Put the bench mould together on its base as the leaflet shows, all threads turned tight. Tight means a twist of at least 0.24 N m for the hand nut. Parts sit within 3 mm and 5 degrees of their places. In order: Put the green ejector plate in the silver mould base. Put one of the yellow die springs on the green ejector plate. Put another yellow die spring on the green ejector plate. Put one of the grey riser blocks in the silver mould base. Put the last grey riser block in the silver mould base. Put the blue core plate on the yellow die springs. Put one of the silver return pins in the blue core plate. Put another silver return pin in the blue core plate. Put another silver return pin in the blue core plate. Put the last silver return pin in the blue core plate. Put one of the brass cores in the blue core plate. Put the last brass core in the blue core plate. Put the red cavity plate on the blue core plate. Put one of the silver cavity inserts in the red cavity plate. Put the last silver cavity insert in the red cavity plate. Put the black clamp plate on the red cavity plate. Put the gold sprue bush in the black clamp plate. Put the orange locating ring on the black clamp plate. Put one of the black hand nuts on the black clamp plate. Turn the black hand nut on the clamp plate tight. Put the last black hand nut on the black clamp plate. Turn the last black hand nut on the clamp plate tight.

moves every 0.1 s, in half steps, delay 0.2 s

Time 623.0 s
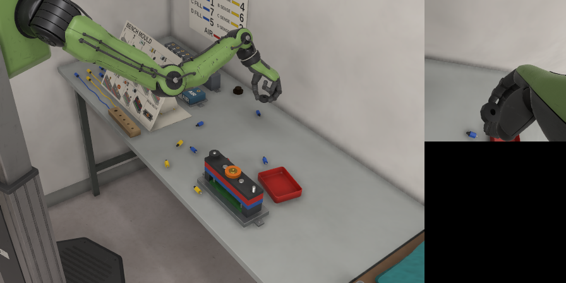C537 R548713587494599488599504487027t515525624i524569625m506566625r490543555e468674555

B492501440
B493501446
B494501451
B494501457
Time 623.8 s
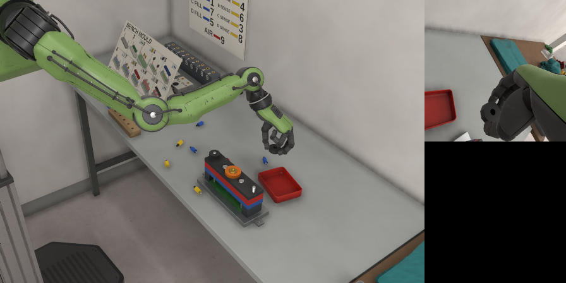C537 R546713528491599490591504460027t515525624i524569625m506566625r490543555e460674517

R500498504500498500500 B499500489
hold
Rt501518495
hold
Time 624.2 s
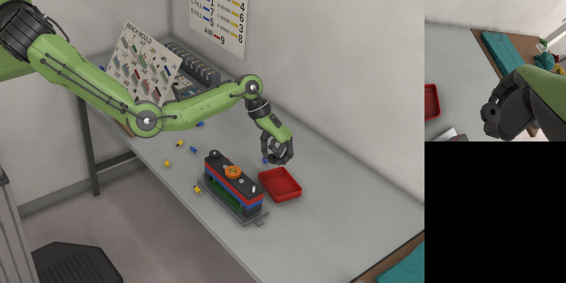C537 R545712523491599491591504458027t515525624i524569625m506566625r490543555e458674513

hold
R497498499
R480498494499506498500
R462502488498512497500
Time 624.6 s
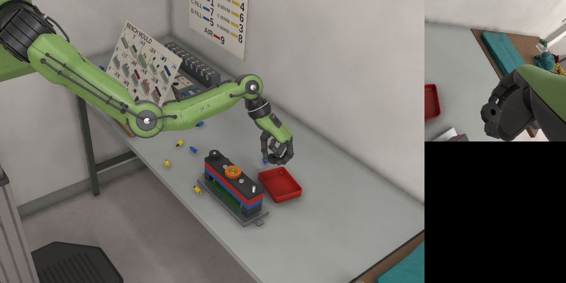C537 R545712523491599490591504458027t514525624i524568625m506566625r490543555e458674513

R445524482498516497500
R438546479498514497500
R449564482499508498500
R467570488
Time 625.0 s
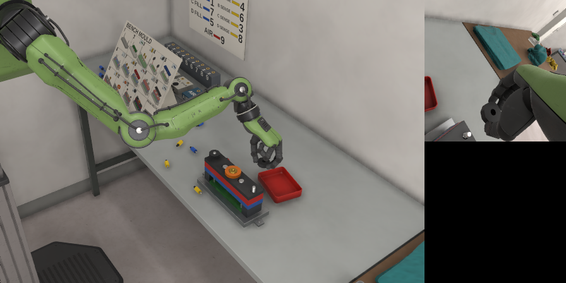C537 R533719519493599489586500449027t514525624i524568625m506566625r490543555e450681505

R481560495
R492544498503500501500
R498524501t503518496
hold
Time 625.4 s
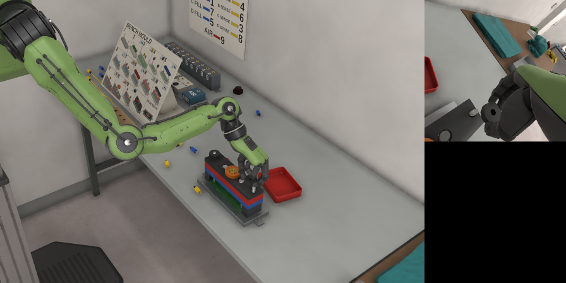C537 R530730517493599491586501448027t514525624i524568625m506566625r490543555e445686502

hold
hold
R506502506500496500500
R512506509502490499500
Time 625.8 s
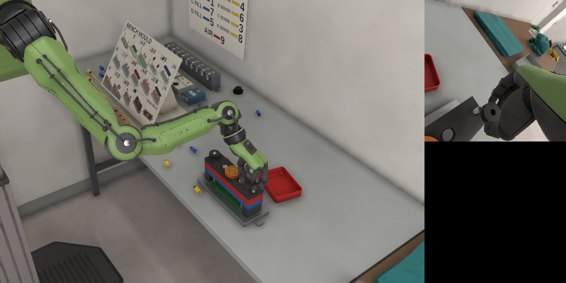C537 R530731518493599491586501448027t514525624i524568625m506566625r490543555e445686502

R515508509501490497500
R512506509501492497500
R506508506502494499500
R501510502500496500500
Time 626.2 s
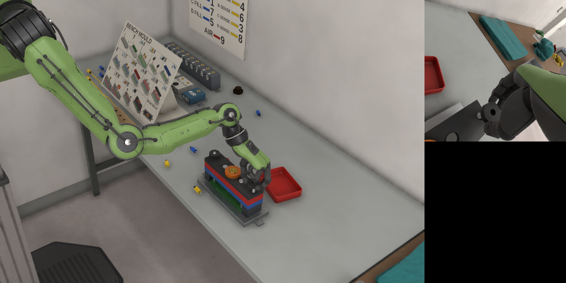C537 R533733519495599491589501454027t514525624i524568625m506566625r490543555e445686504

R500516500500496500500t503519495
R500518500500494500500
R498512501
R498504501
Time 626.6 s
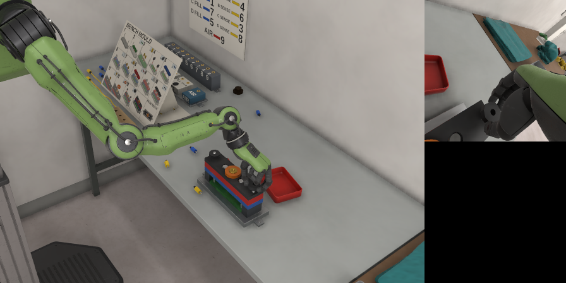C537 R533737520495599491590501457027t514525624i524568625m506566625r490543555e445687505

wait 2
Rt502510498i499494499m500497499
Rt500499500i500499500m500499500
Rt500498500i500501500m500501500
Rt500497500i500503500m500503500
Rt500497500i500504500m500504500
Rt500493500i500508500m500510500r500499503
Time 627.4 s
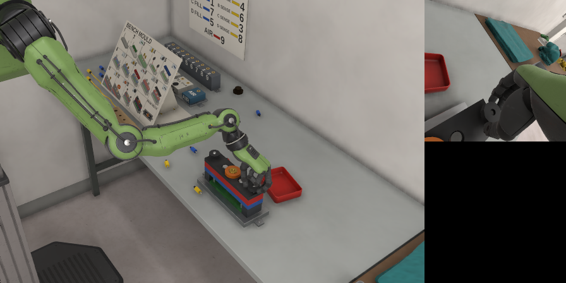C537 R533737520495599491591501458031t514523624i524570626m506567625r490543555e444687504

Rt501492500i500508500m500511500r500499505
Rr500499506
Rr500499506
Rr500499505
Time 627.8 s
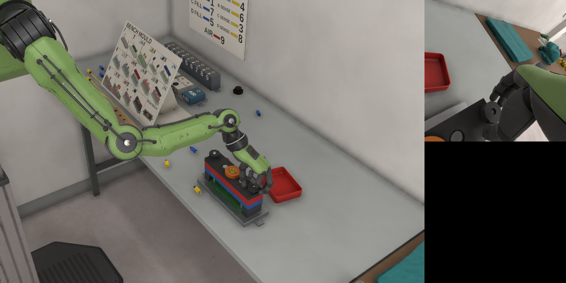C537 R533737520495599491591501458049t515515624i524579626m506579625r490542560e444687504

Rr500499504
hold
R500490500500502500500
R503472501500506500500
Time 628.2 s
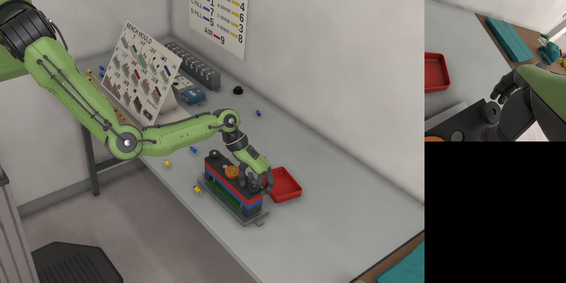C537 R533737520495599491591501458051t515514624i524580626m506580625r490540565e444687504

R503462501502512499500
R500468500505516497500
R499482498507520496500
R500494496509520495500
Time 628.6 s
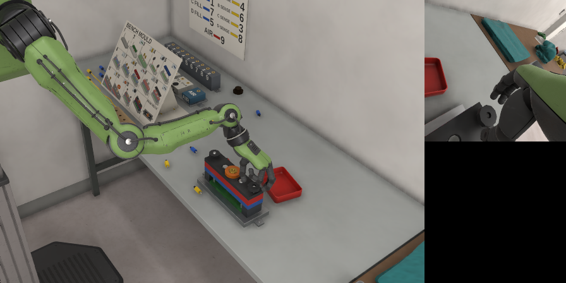C537 R533731520496600493587500451051t515514624i524580626m506580625r490540566e446685504

R501500497509516495500
R499502498507512496500
R497502499503508498500
R498500501502504499500
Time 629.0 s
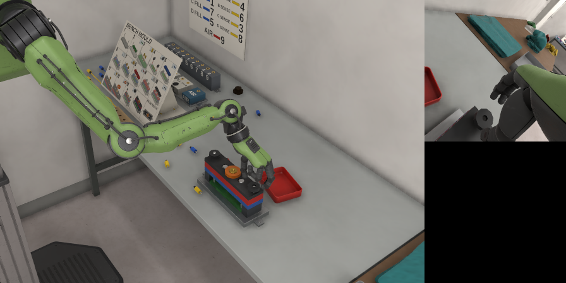C537 R533730520499600499580500440051t515514624i524580626m506580625r490540566e446685504

R500500500
hold
hold
hold
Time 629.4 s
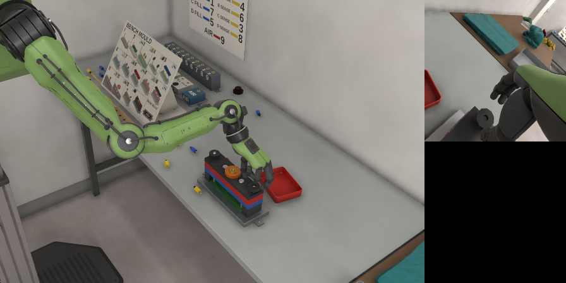C537 R533730519499600500579501438051t515514624i524580626m506580625r490540566e446685504

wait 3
R500514500500496500500
R500528500500492500500
R498532501500492500500
R498528501500494500500
R500518500500496500500
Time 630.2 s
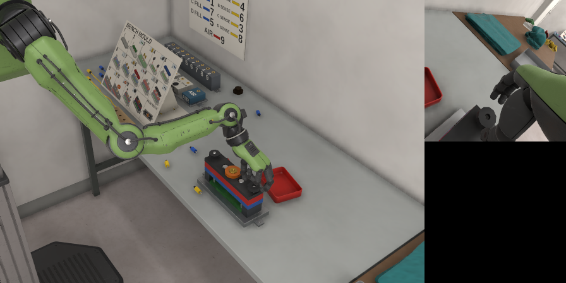C537 R533735519499600500581501442051t515514624i524580626m506580625r490540566e445686504

R500506500
hold
hold
hold
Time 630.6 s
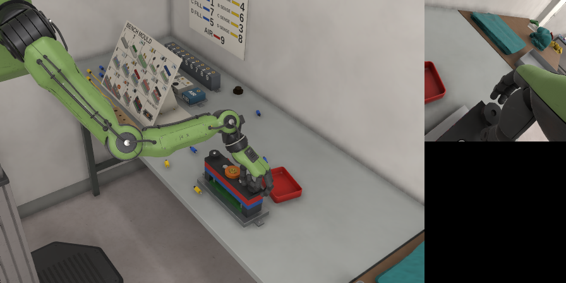C537 R533737519499600500582501443051t515514624i524580626m506580625r490540566e444687504

R503498501
R516500507500494500500
R530500510500488500500
R535500507500490500500
R531500500
R525500491
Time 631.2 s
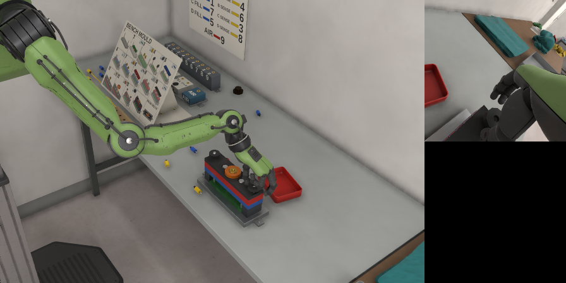C537 R537737521499600500585501448052t515513624i524580626m506580625r490540566e448685508

R519500486t499505500
R516500481t498507500
R514500480500502500500t496508500
R510500478500504500500t494509500
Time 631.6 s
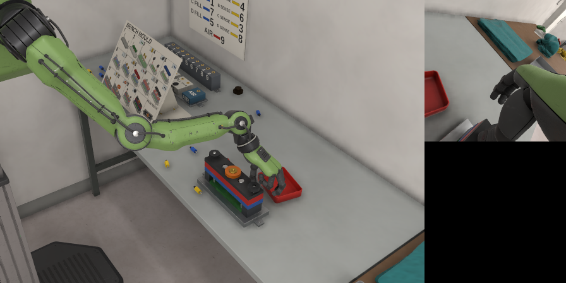C537 R542737520499600500586501449057t519508624i524580626m506580625r490540566e451682510

R504502472500506500500t493508499
R498502471498508501500t491506499
R494502471498508501500t490501499
R488502477500508500500t490497500
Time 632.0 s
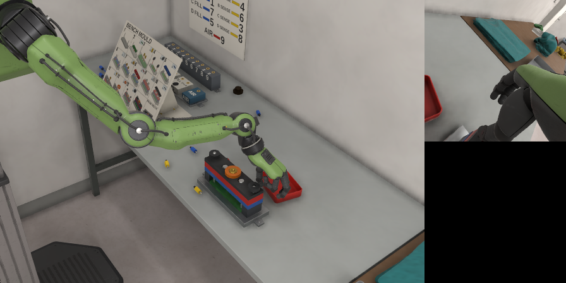C537 R545737515499600500583501444044t520520624i524580626m506580625r490540566e453680509

R483504484500510500500t493494500
R483502487500510500500t497493500
R479502489500510500500t499492501
R478500495500508500500t501491501
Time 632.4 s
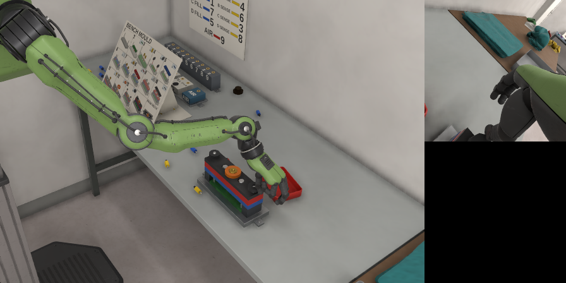C537 R543737511499600500579501439044t511521623i524580626m506580625r490540566e451681507

R478500499500506500500t503492501
R480500503500504500500t504491501
R482500509t505491500
R485498514t506492500
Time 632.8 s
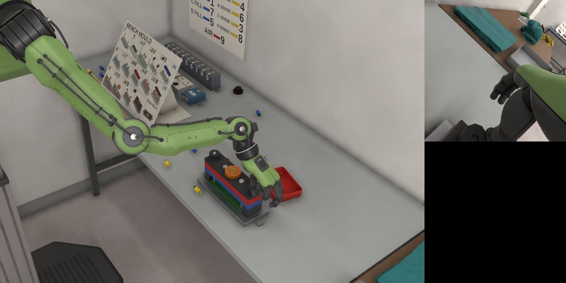C537 R538738510499600500576501435049t509516624i524580626m506580625r490540566e448683504

R488498519500496500500t507494500
R495498522500492500500t507496500
R500498523500490500500t507498500
R506498525502490499500t507500500
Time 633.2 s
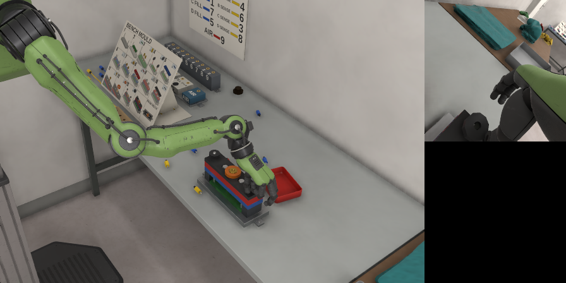C537 R535738513499600500578501437056t512509624i524580626m506580625r490540566e446685504

R510498524502490499500t507503501
R514498519500490500500t507505501
R518498517500490500500t506507501
R521498511500492500500t503509500
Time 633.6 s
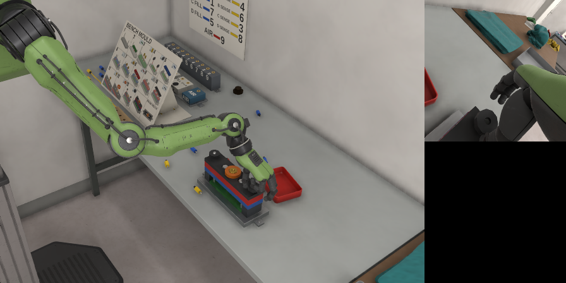C537 R537738518499600500582501443059t517506624i524580626m506580625r490540566e447685506

R520498506500492500500t501510500
R521498499t499511500
R520500495501498497500t498511500
R519500488t496511499
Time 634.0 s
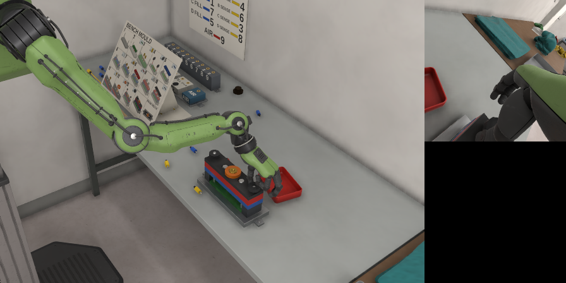C537 R540738520498600500585501448057t521508625i524580626m506580625r490540566e450683509

R516500483t494510499
R511500479498504501500t493507499
R504500476498506501500t491504499
R499502475500506500500t491500499
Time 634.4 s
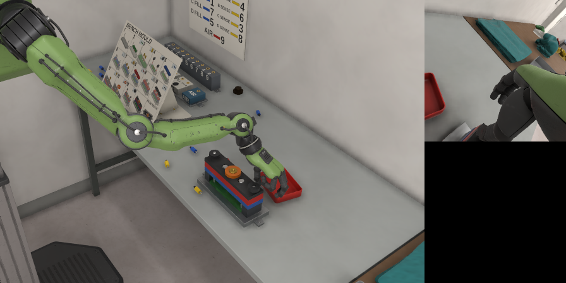C537 R544738517499600500585501447046t521519624i524580626m506580625r490540566e452681510

R495502477500508500500t491497500
R489502479500510500500t492494500
R484502482500510500500t493492501
R482502485500510500500t497491501
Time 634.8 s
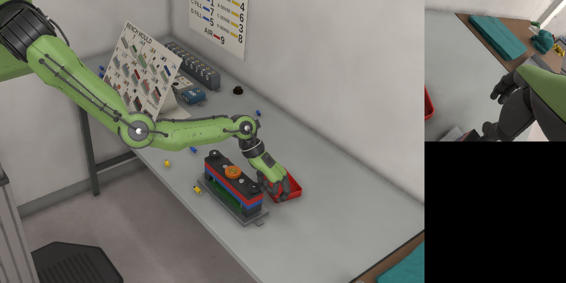C537 R544738512499600500581501442043t513522623i524580626m506580625r490540566e452680508

R480502491500510500500t499490501
R478500495500508500500t501490501
R478498499500506500500t503491500
R480500505500504500500t505491500
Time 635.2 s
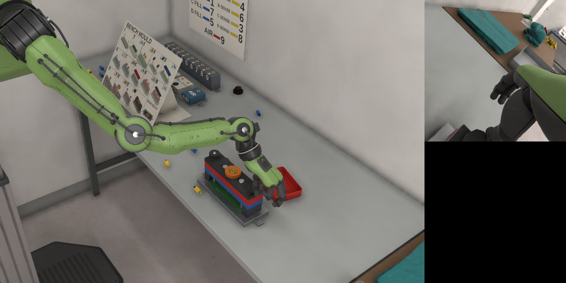C537 R540738510499600500577500436048t509517624i524580626m506580625r490540566e450682505

R482500509t506492500
R485500514500498500500t507493500
R490498518500496500500t507495501
R495498522500494500500t507497501
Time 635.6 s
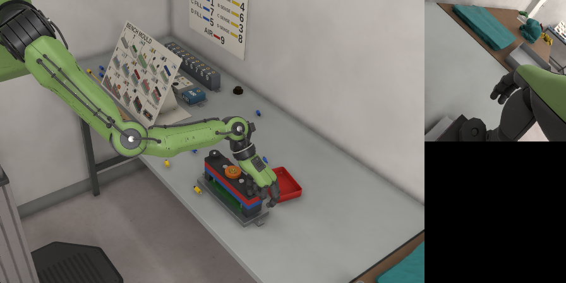C537 R537738510499600500576500435053t511512624i524580626m506580625r490540566e447684503

R500498523500492500500t508499501
R506498525500490500500t508501500
R510498524500488500500t507504500
R514498522502488499500t506506500
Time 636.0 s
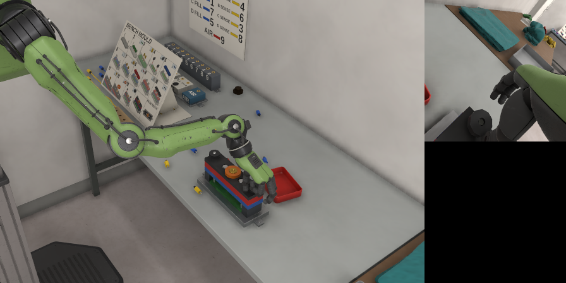C537 R535738514499600500579501439058t513507625i524580626m506580625r490540566e446685504

R518498517502490499500t505508500
R521498511500492500500t504509500
R522498505500494500500t502510500
R522498501502496499500t500512500
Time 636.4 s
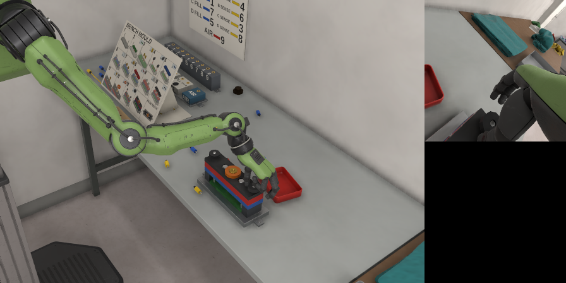C537 R538738519499600500585501447058t519506624i524580626m506580625r490540566e448684507

R522500494t498512500
R519500488t497512499
R516500483t495511499
R511498479500502500500t493508499
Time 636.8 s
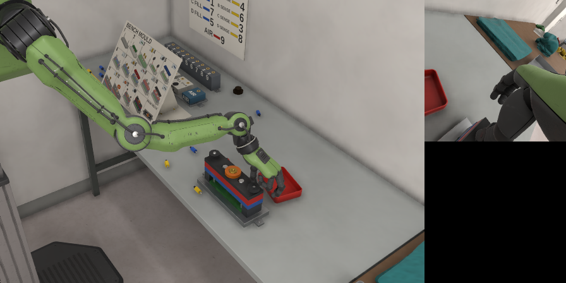C537 R542738519499600500585501448053t522512625i524580626m506580625r490540566e451682510

R506500475500504500500t491504499
R500500474500506500500t490500500
R495500477500508500500t491497500
R490502480500508500500t492494501
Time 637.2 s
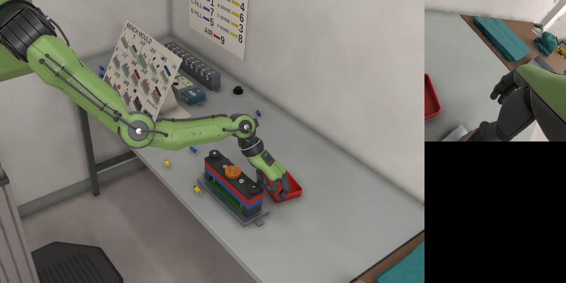C537 R545738515499600500583501445042t518523623i524580626m506580625r490540566e452680509

R487502482500510500500t496492500
R482500485500510500500t498491501
R480500491500510500500t499490500
R481500495500508500500t501491501
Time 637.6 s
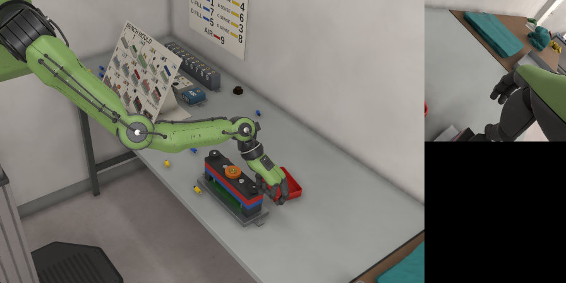C537 R542738510499600500579501439045t510520624i524580626m506580625r490540566e451681507

R478500499500506500500t503490500
R479500504500504500500t504490501
R480500510t505491500
R486498516500498500500t506492500
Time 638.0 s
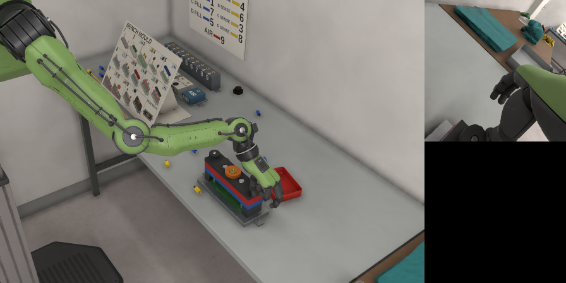C537 R538738510499600500576500435050t510515624i524580626m506580625r490540566e448683504

R490498518500496500500t506494500
R495498522500494500500t507497501
R500498523500492500500t507499501
R506498525500490500500t507502501
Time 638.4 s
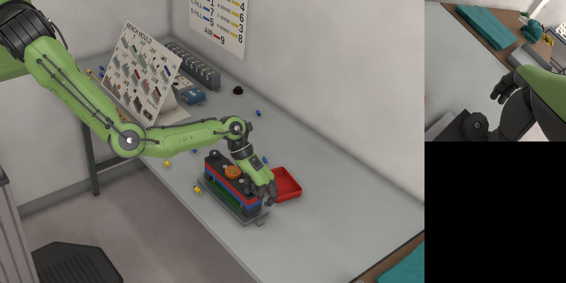C537 R536739512499600500577501437057t512508624i524580626m506580625r490540566e446685504

R508498521500490500500t505505500
R507498512t504507500
R505498504502498499500t502508500
Rt501509500
